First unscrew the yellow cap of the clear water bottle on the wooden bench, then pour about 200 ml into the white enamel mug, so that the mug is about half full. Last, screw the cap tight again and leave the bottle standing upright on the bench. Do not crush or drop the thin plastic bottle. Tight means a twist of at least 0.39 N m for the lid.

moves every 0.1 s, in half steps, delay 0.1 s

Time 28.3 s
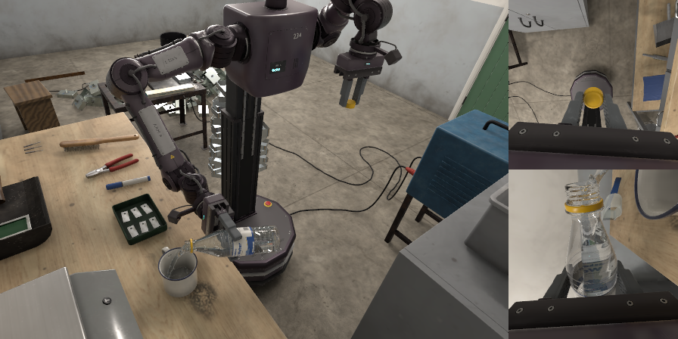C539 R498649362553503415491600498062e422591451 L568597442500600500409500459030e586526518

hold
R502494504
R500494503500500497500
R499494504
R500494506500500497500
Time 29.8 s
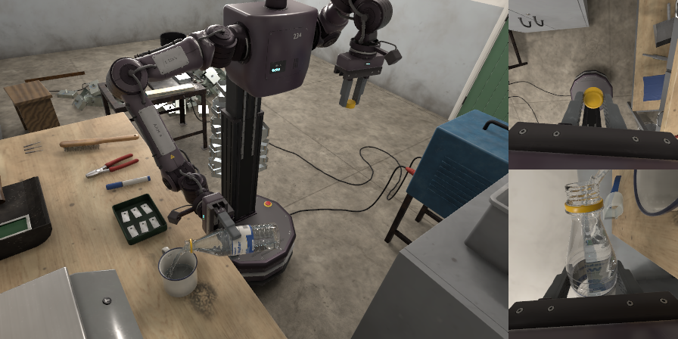C539 R498648362553501415497600499062e422591451 L568597442500600500409500459030e586526518

hold
hold
hold
hold
hold
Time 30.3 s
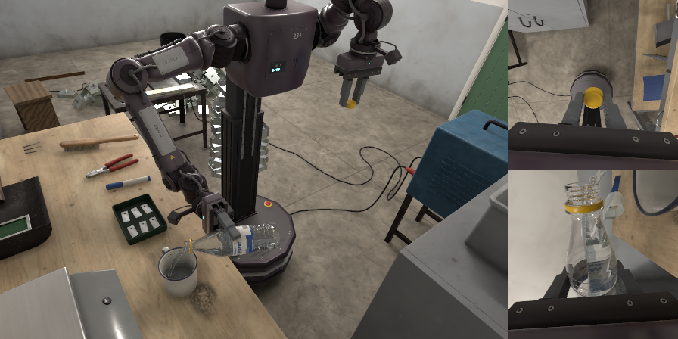C539 R498648362553501415497600499062e423591451 L568597442500600500409500459030e586526518

hold
hold
hold
hold
hold
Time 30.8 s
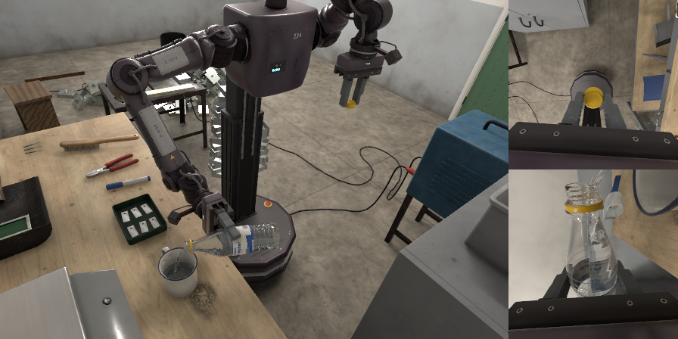C539 R498648362553501415497600499062e423591451 L568597442500600500409500459030e586526518

hold
hold
R500494503501500496500
R500492503501500493500
hold
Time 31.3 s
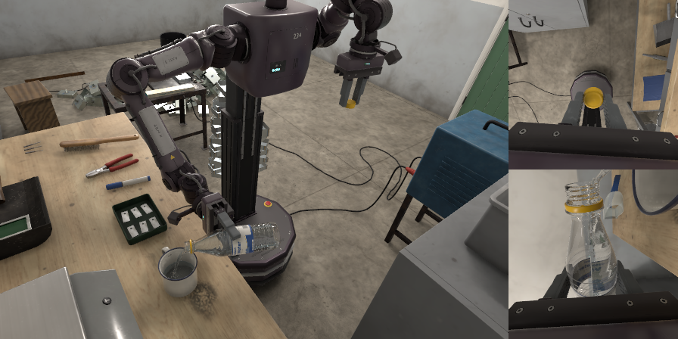C539 R498648362553500415500600500062e423591451 L568597442500600500409500459030e586526518

hold
R502494504500500497500
hold
hold
hold
